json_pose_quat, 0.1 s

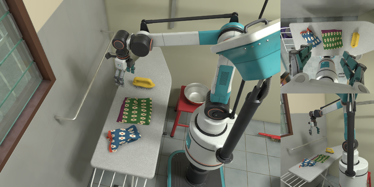R 525 -99 1252, 0 0 -100, -39 -92 0, 102. Camera 346 804 2213, 7 -64 -77, -100 -8 -3
{"arm": {"position": [0.525, -0.099, 1.252], "rotation": [0.001, 0.980, -0.199, -0.002], "gripper": 0.102}}

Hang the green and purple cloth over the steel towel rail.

{"arm": {"position": [0.526, -0.104, 1.223], "rotation": [0.001, 0.961, -0.275, -0.003], "gripper": 0.099}}
